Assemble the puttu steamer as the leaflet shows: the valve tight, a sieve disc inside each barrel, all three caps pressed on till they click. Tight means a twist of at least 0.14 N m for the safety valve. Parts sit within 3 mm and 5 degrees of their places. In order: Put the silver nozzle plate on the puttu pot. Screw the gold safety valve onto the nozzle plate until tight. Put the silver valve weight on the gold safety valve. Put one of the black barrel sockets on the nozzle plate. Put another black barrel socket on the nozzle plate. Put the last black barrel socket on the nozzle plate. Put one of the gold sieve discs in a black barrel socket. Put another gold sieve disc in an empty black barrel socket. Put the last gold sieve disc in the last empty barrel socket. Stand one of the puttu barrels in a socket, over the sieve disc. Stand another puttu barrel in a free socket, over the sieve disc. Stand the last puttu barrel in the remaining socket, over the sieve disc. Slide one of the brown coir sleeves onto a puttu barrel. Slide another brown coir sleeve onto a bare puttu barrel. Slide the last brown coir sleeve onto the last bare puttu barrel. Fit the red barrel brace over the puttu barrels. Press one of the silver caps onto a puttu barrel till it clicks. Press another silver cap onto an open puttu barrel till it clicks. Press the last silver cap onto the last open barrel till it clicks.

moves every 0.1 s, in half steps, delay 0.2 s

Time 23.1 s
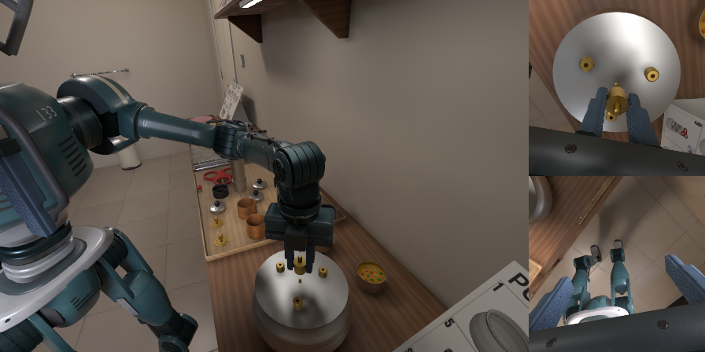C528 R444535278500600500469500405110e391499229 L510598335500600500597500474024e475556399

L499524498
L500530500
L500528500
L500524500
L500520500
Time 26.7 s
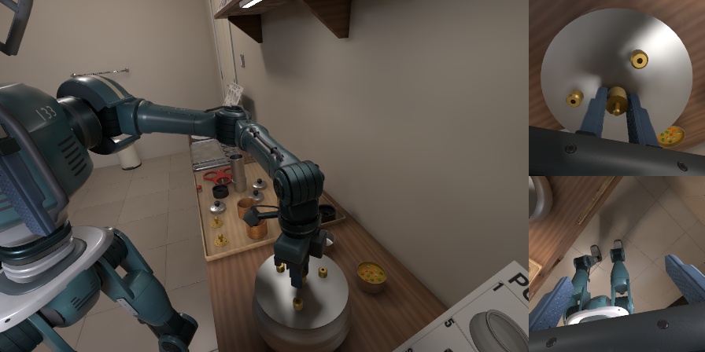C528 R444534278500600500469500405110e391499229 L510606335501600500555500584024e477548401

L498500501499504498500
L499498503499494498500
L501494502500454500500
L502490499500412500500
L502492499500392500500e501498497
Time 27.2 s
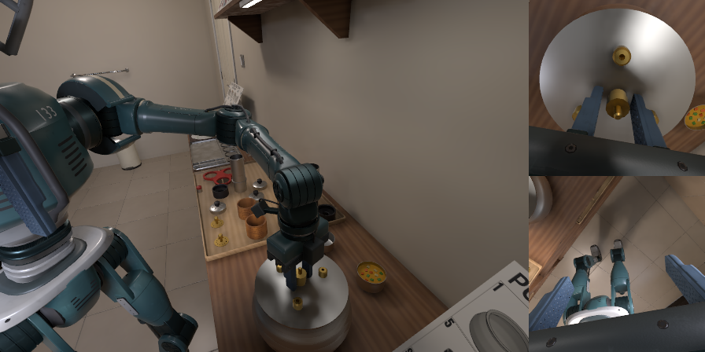C528 R444534278500600500469500405110e391499229 L510607335501600500576500565034e477547401

L500496500500390500500e501498497
L500498500500390500500
L500500500500390500500
L500502500500388500500
L500500500500388500500e499504498
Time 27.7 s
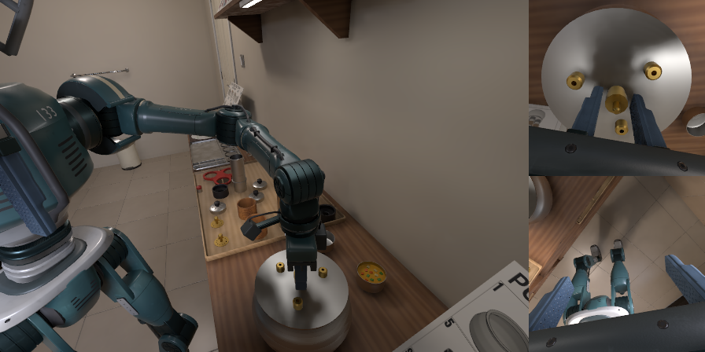C528 R444534278500600500469500405110e391499229 L510605335500600500494500600034e477548401

L500500500500390500500
L500500500500390500500
L500502500500388500500
L500500500500388500500e500502500
L500500500500388500500
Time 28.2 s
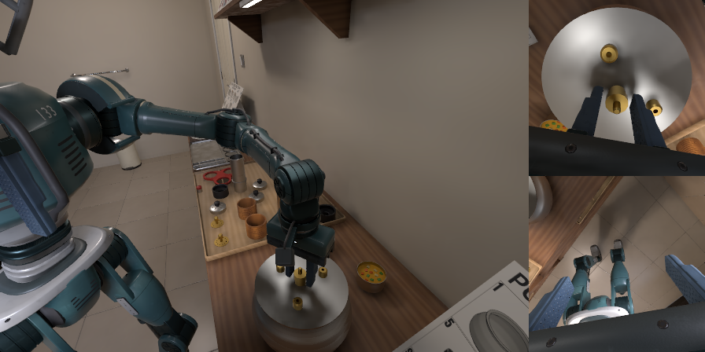C528 R444535278500600500469500405110e391499229 L510605335500600500411500546034e476550401

L500500500500388500500
L500500500500390500500
L500500500500390500500
L499500498500388500500
L499500498500390500500e497508499
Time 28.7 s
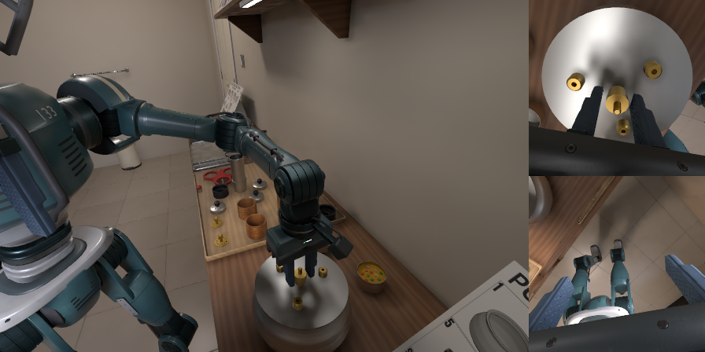C528 R444535278500600500469500405110e391499229 L510606335500600500415500448034e476552401

L500500500500390500500
L500498500500390500500
L500500500500388500500e497508499
L500500500500388500500
L500500500500388500500
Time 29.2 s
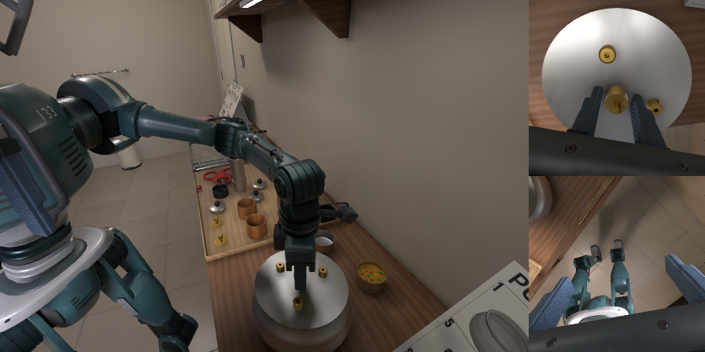C528 R444535278500600500469500405110e391499229 L510605334500600500501500400034e475555400

L500502500500388500500
L500500500500390500500e497508499
L500500500500388500500
L500500500501390497500
L500500500500398500500
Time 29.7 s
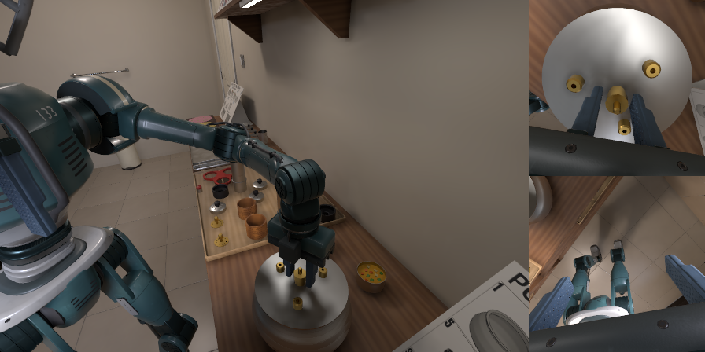C528 R444535278500600500469500405110e391499229 L510606335499600500586500449034e474558399

L500500500500434500500
L500500500500476500500
L500500500
hold
L500500500500500500466
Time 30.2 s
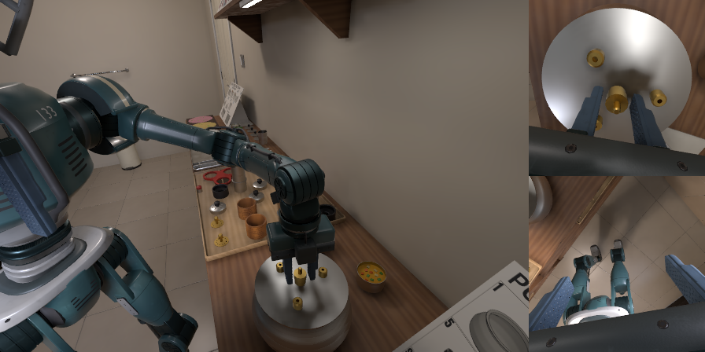C528 R444535278500600500469500405110e391499229 L510606335500600500599500517034e473561398

hold
hold
hold
L500500500500508500500
L500504500500546500500
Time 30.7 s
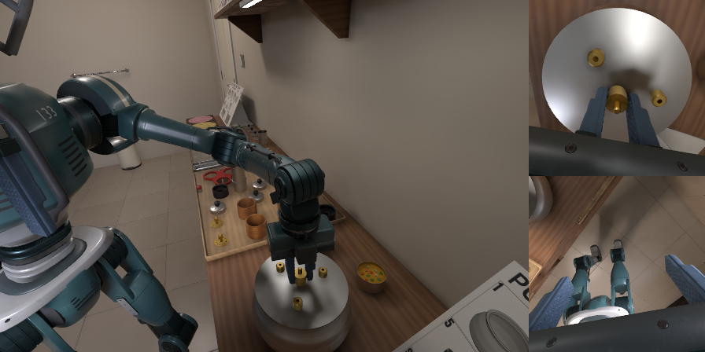C528 R444535278500600500469500405110e391499229 L510605335500600500598500517024e473561398

L500508500500588500500e505486507
L500510500500608500500e507484506
L500510500500610500500e504488505
L500510500500612500500e503490503
L500510500500612500500e503490503
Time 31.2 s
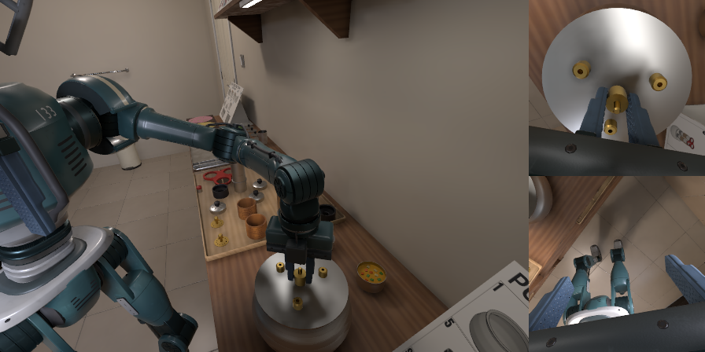C528 R444534278500600500469500405110e391499229 L510605335500600500594500465024e474558399

L500510500500612500500
L500510500500612500500
L500510500500612500500
L500510500500612500500
L500510500500612500500
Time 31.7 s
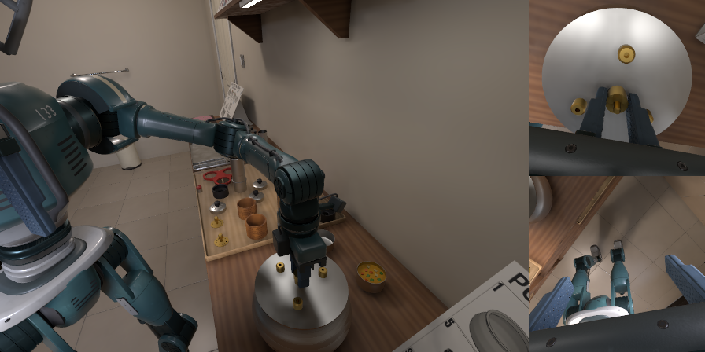C528 R444535278500600500469500405110e391499229 L510605335500600500518500402024e475555400

L500510500500612500500e503490503
L500510500500612500500e504488500
L500510500500612500500e503488503
L500510500500612500500
L500510500500612500500
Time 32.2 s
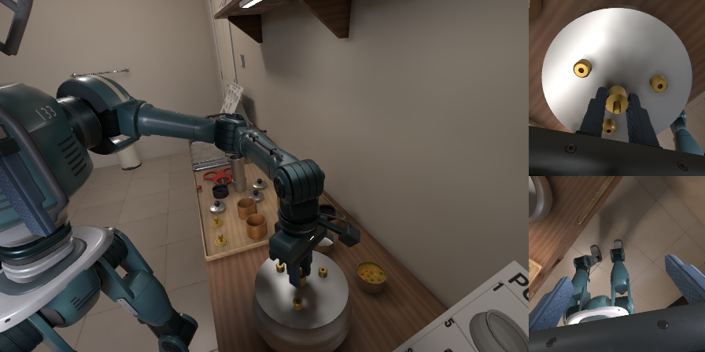C528 R444534278500600500469500405110e391499229 L510605335500600500425500433024e476552401

L500510500500612500500
L500512500500612500500
L500512500500612500500
L500512500502612499500
L500512500502614499500e502490499
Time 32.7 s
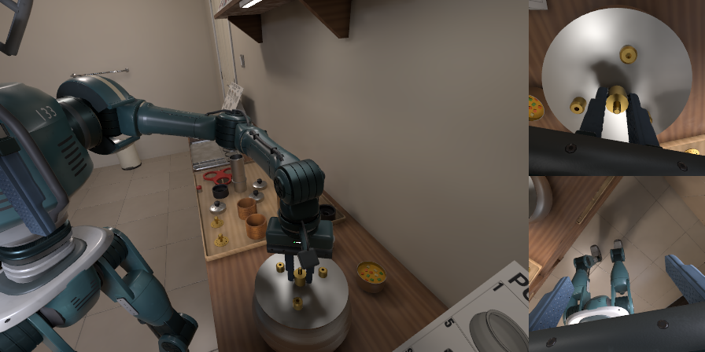C528 R444534278500600500469500405110e391499229 L510605335500600500404500529024e476550401

L500512500501614502500
L500512500501612502500
L500512500500612500500
L500512500500612500500
L500512500501612502500
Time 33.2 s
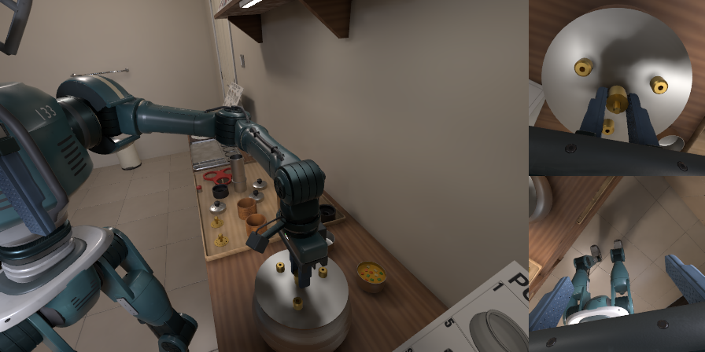C528 R444534278500600500469500405110e391499229 L510605334500600500476500597024e477548401

L500512500501610502500e500496500
L500512500500606500510e502492499
L500512500500566500500
L500510500500524500500
L500500500500504500500
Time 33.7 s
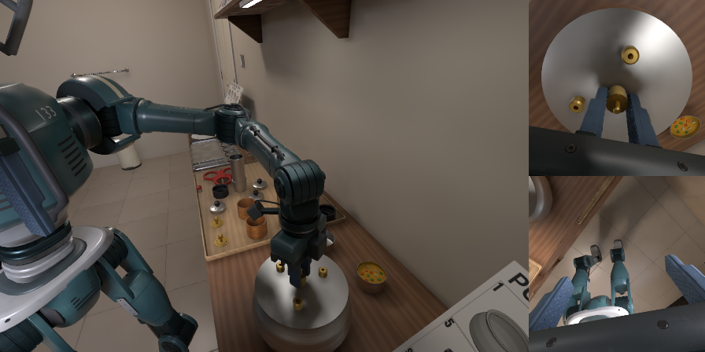C528 R444534278500600500469500405110e391499229 L510606334500600500569500572027e477547401

L498498501500494500500
L500494500500454500500
L500492500500412500500
L500494500500392500500
L500498500502390499500e498504501
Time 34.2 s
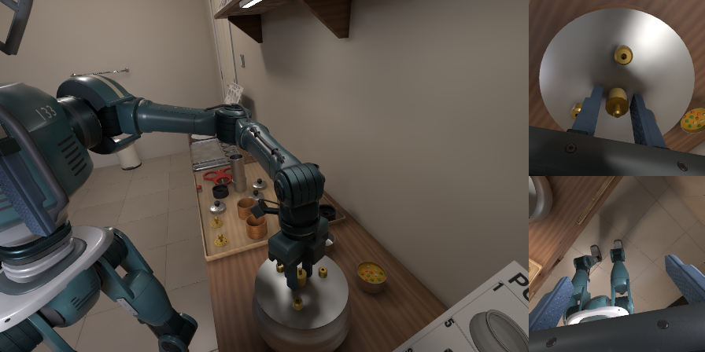C528 R444534278500600500469500405110e391499229 L510606334500600500567500574034e477547401

L500500500502388499500
L500500500500388500500
L500500500500390500500e500502500
L500500500500390500500
L500500500499388498500
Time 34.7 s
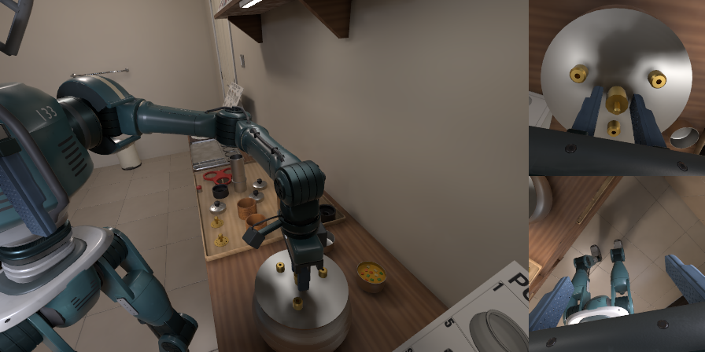C528 R444535278500600500469500405110e391499229 L510606334500600500473500596034e477549401

L500500500500388500500
L501500502500388500500
L500500500500390500500e499502498
L500500500500390500500
L500500500500388500500
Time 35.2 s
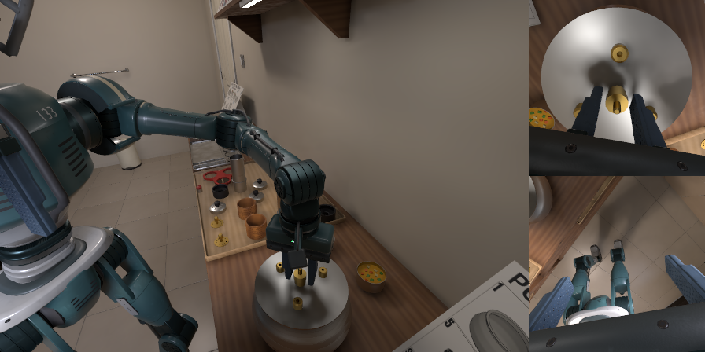C528 R444534278500600500469500405110e391499229 L510606335500600500404500527034e476551401

L500502500500390500500
L499502498500388500500e500504496
L499500498500388500500
L500498500500390500500
L500500500500388500500
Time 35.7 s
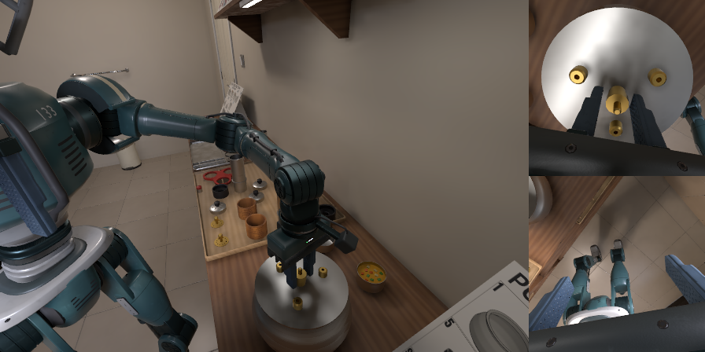C528 R444535278500600500469500405110e391499229 L510606335500600500428500431034e476552401

L500500500500390500500
L500500500500388500500
L500500500500388500500e499504498
L500502500500388500500
L502500499500390500500
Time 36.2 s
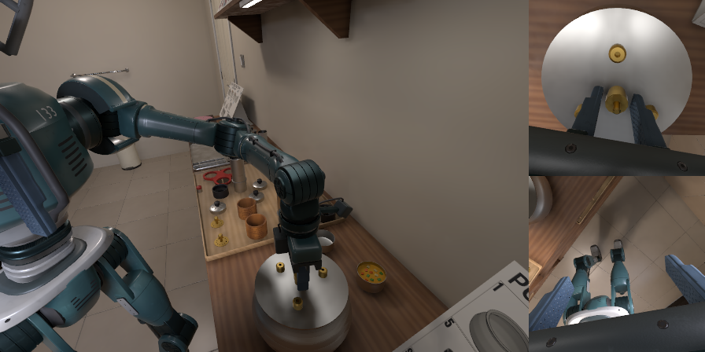C528 R444535278500600500469500405110e391499229 L510606334500600500521500402034e475555400

L500500500500390500500
L500500500500388500500
L498500501500388500500
L500500500500396500500e497510497
L500500500502434499500
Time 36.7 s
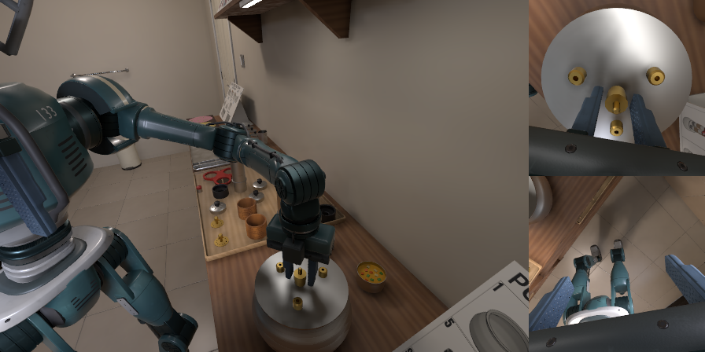C528 R444535278500600500469500405110e391499229 L510606335500600500595500468034e474559399

hold
hold
hold
L500500500500500500466
hold
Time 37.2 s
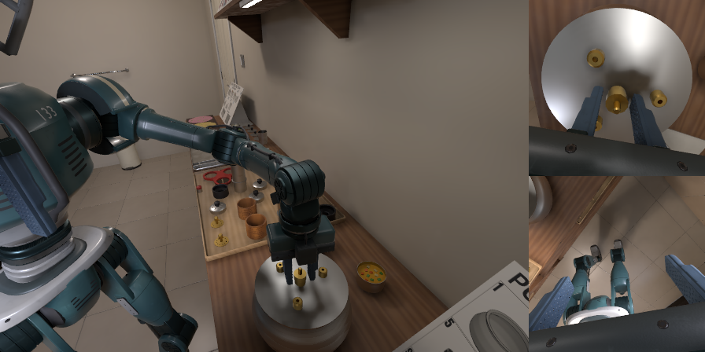C528 R444535278500600500469500405110e391499229 L510606335500600501599500517034e474560399

hold
hold
hold
hold
L500502500500524500500
L500508500500568500500
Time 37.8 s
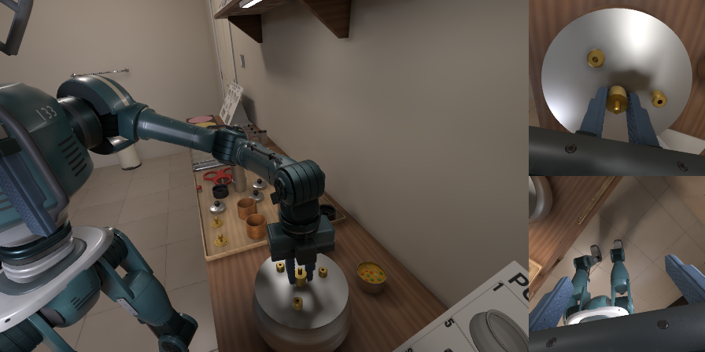C528 R444535278500600500469500405110e391499229 L510606335500600501599500517024e474560399

L500510500498600501500
L500510500498610501500e505488507
L500510500500612500500e505486507
L500510500500612500500e504490505
L500510500500612500500e503492503
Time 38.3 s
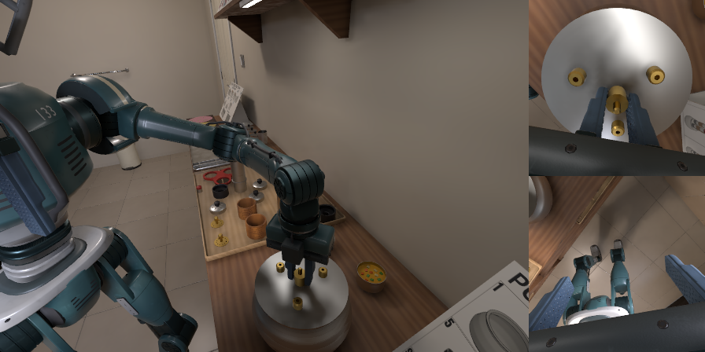C528 R444534278500600500469500405110e391499229 L510606335500600500585500447024e474558399

L500510500500612500500e504490500
L500510500500610500500
L500510500500612500500
L500510500501612502500
L500512500500612500500
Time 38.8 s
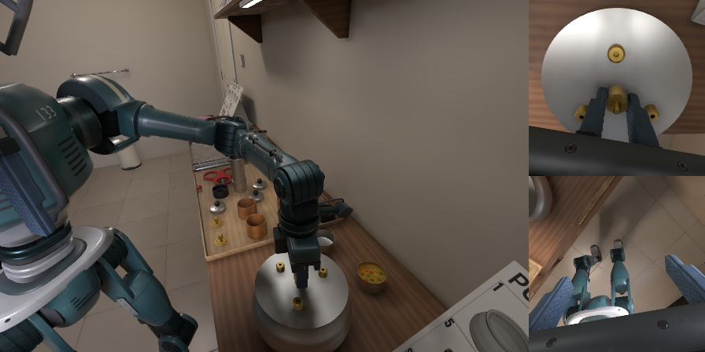C528 R444535278500600500469500405110e391499229 L510606335500600500499500400024e475554400

L500512500500612500500
L500512500503612501500e502490499
L500512500503612501500e502488499
L500512500500614500500e503492501
L500512500500612500500
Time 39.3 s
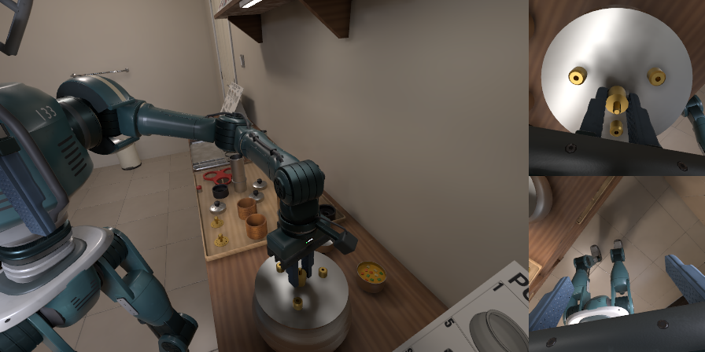C528 R444534278500600500469500405110e391499229 L510606335500600500414500450024e476552401

L500512500502612499500
L500512500502612499500
L500512500500612500500
L500512500501610502500
L500512500501612502500e501494497
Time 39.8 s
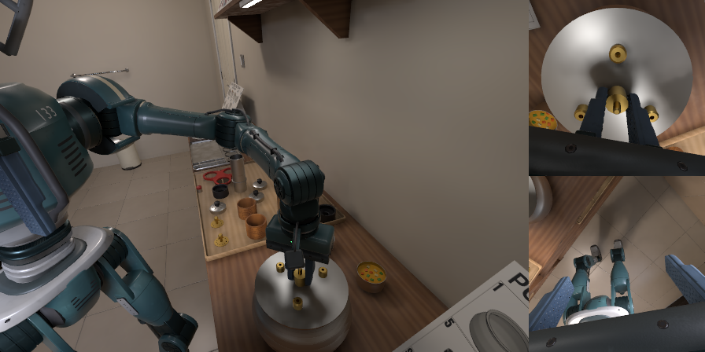C528 R444534278500600500469500405110e391499229 L510606334500600500412500548024e476550401

L500512500500614500500e503488501
L500512500500612500500
L500512500500612500500
L500512500500612500500
L500512500500612500500
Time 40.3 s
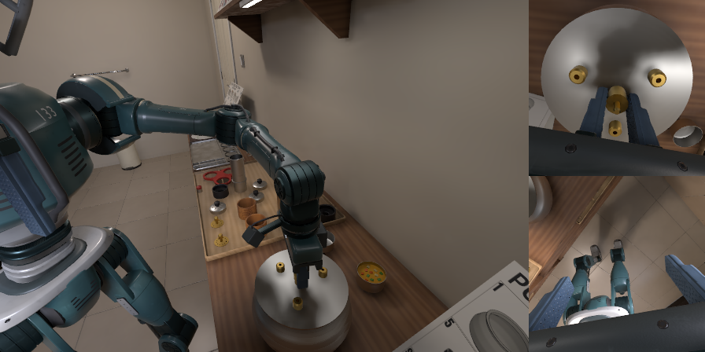C528 R444534278500600500469500405110e391499229 L510606334500600500496500600024e477547401

L500512500500610500500
L500512500500588500510
L500512500500544500500
hold
L500500500500502500500
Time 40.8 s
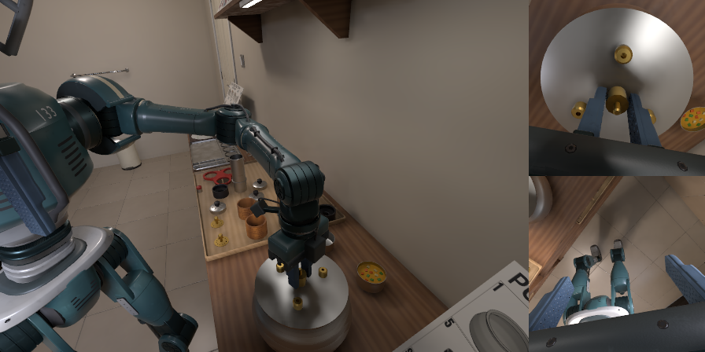C528 R444535278500600500469500405110e391499229 L510607334500600500576500565031e477547401

L500496500500476500500e501494497
L500492500500432500500
L500492500500402500500
L500498500500392500500e500502500
L501500502502392499500
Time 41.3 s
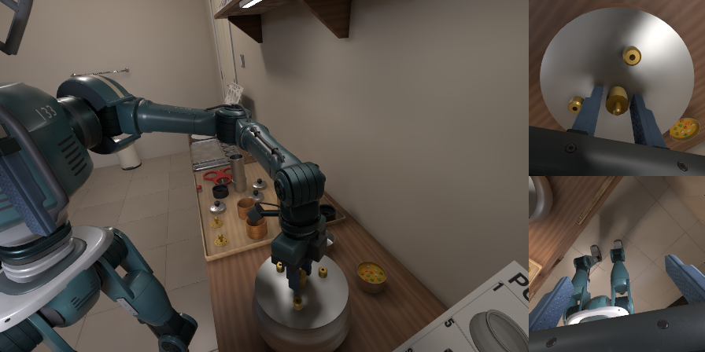C528 R444534278500600500469500405110e391499229 L510606334500600500553500585034e477547401

L500500500502392499500
L500500500500392500500
L500500500500390500500e500502500
L500500500500392500500
L500500500499390498500
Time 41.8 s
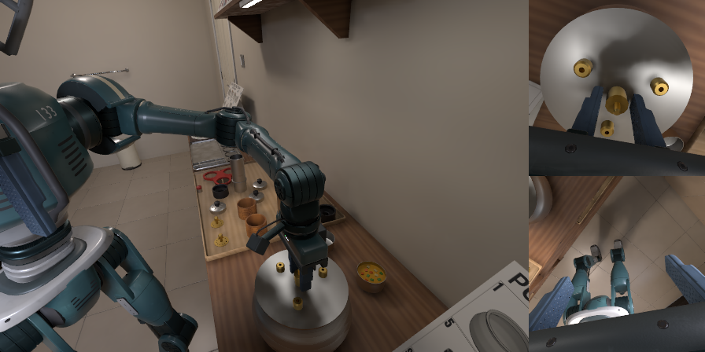C528 R444535278500600500469500405110e391499229 L510606335500600500457500590034e477549401

L500500500500390500500
L500500500500392500500
L499500498500392500500e499502498
L500500500500390500500
L500500500500390500500
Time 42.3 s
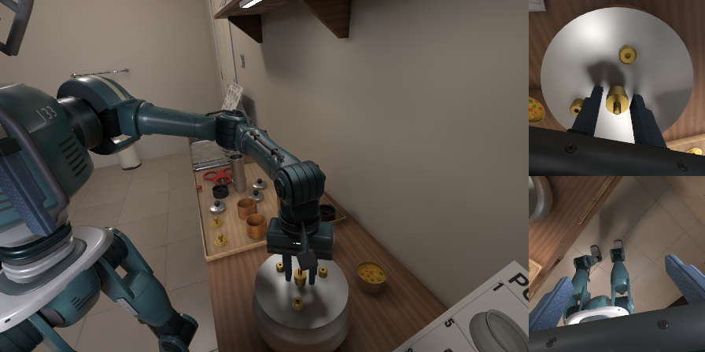C528 R444534278500600500469500405110e391499229 L510606334500600500401500512034e476551401

L500502500500390500500
L500500500500416500500
L500500500500458500500
hold
hold
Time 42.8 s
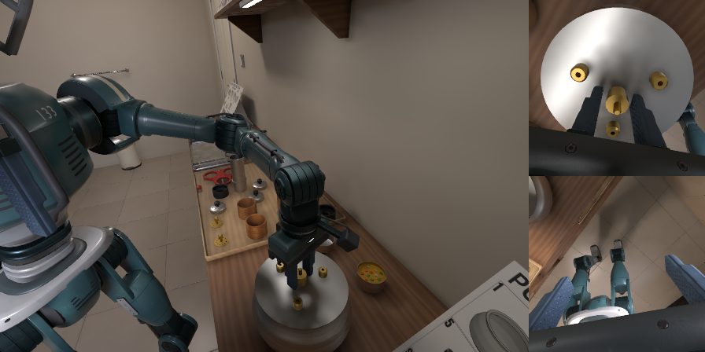C528 R444535278500600500469500405110e391499229 L510606335500600500428500431034e476552401

hold
L500500500500500500466
hold
hold
hold
L500504500500522500500
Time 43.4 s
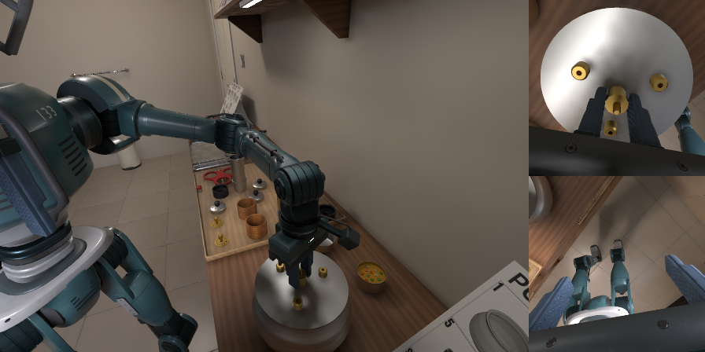C528 R444535278500600500469500405110e391499229 L510606335500600500429500430025e476553401

L500510500500560500500e502494499
L500514500500588500500e503492501
L500514500500598500500
L501514502500600500500
L501514502500600500500
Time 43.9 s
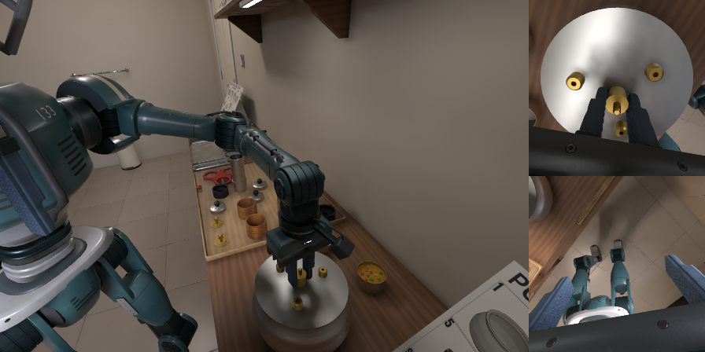C528 R444534278500600500469500405110e391499229 L510606334500600500408500460024e476551401

L500514500500600500500
L500514500502600499500
L500514500502600499500e501496497
L501514502500600500500e501492504
L501516502501598502500
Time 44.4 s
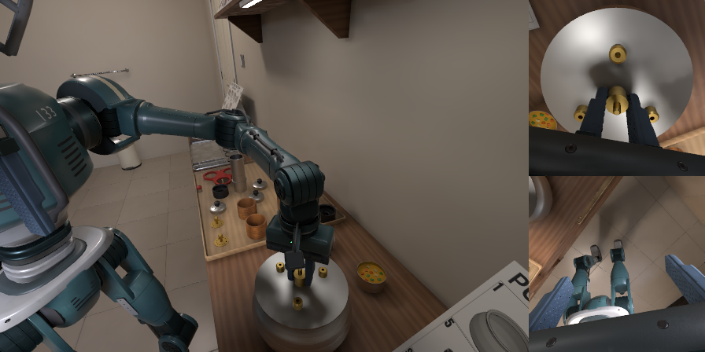C528 R444534278500600500469500405110e391499229 L510606334500600500412500548024e476550401

L501516502501600502500
L500516500500600500500
L500516500500600500500
L501514502501578502500
L501514502501542502500
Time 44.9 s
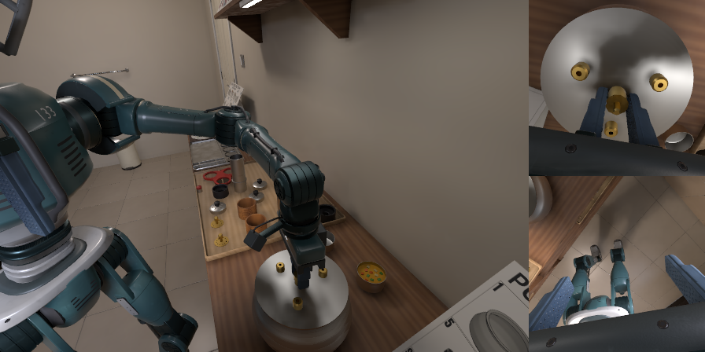C528 R444534278500600500469500405110e391499229 L510606334500600500475500597024e477548401

hold
hold
L500506500
L501502502502502499510
L501500502
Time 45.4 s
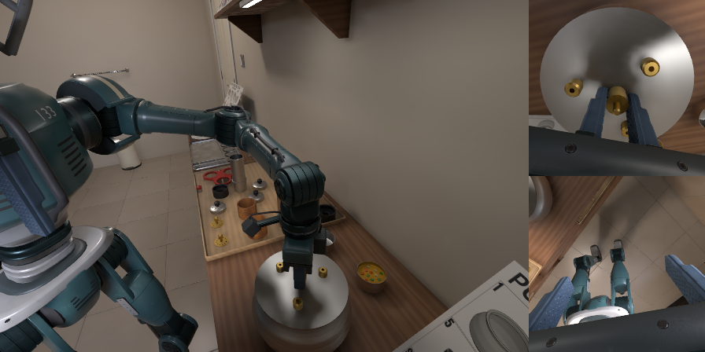C528 R444534278500600500469500405110e391499229 L510606334500600499519501598024e477548401

hold
hold
hold
hold
L500480500
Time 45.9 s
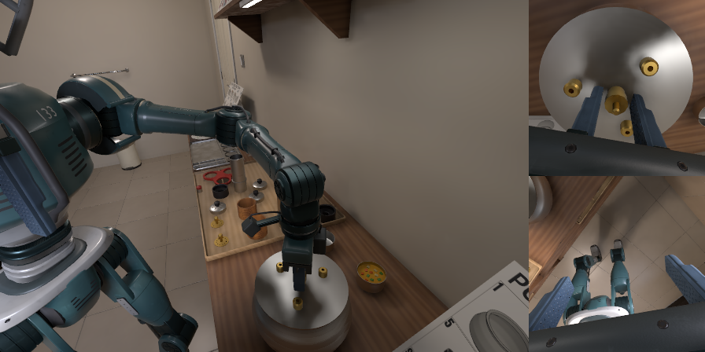C528 R444534278500600500469500405110e391499229 L510606335500600500519500598034e477548401

L497456503e505472507
L488434518500498500500
L477430539501494502504
L461458565500492504500
L448498585500490506500
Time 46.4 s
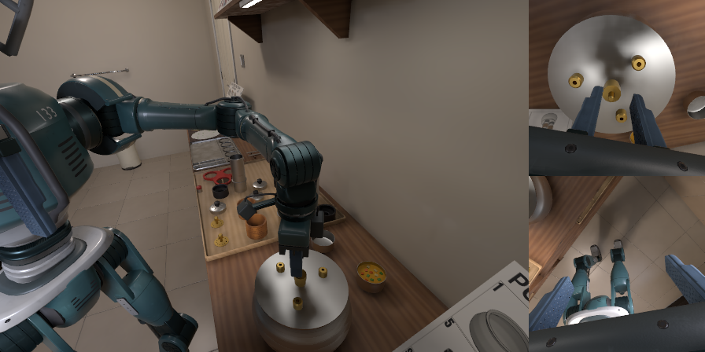C528 R444535278500600500469500405110e391499229 L509596337500600500519500598034e477543403

L441518596501488508500
L438522598501486508500
L439520595500486506500e464506598
L440520597500488506500e457500597
L440520597501488508500e450498595
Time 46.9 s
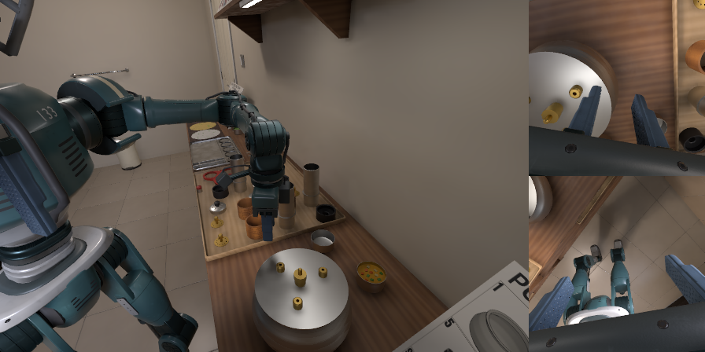C528 R444534278500600500469500405110e391499229 L494596360495600500508500600038e473544427

L438522598501488508500
L440520597500488506500
L440520597500488506500
L439520595501488508500
L439520595501488508500
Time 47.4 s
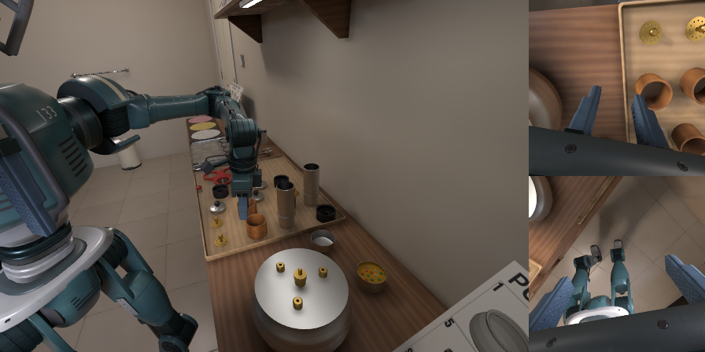C528 R444535278500600500469500405110e391499229 L478601386491600499497501600038e458543453

L440520597500486506500
L441520595500488506500
L441518595500488506500
L441518595500488506500
L441520595498488507500
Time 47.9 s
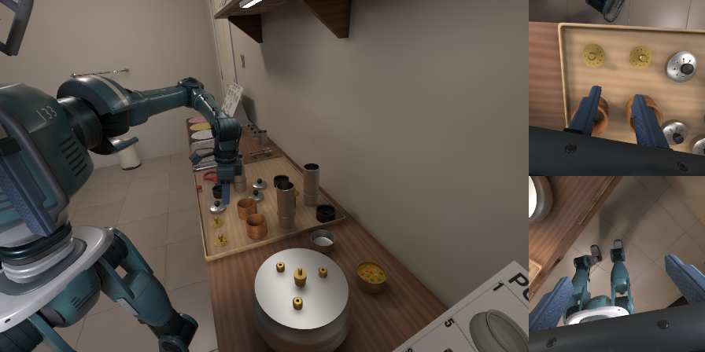C528 R444534278500600500469500405110e391499229 L461606411485599498485500599038e433537472

L441520595498488507500e395458518
L442518592500488504500e400464508
L441518595500488504500
L441518595498488507500
L441518595498486507500
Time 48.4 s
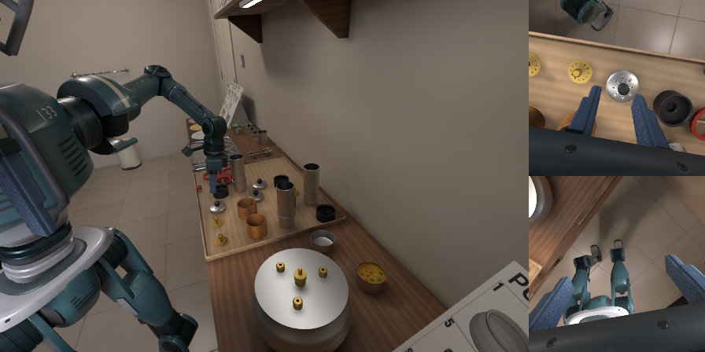C528 R444535278500600500469500405110e391499229 L444611436481598495474500597038e404526479

L441520595500488504500e437472486
L441520595500488504500e441480487
L443520594498488505500e454488488
L447524588498488505500e473494491
L462532560500492504500e493504498
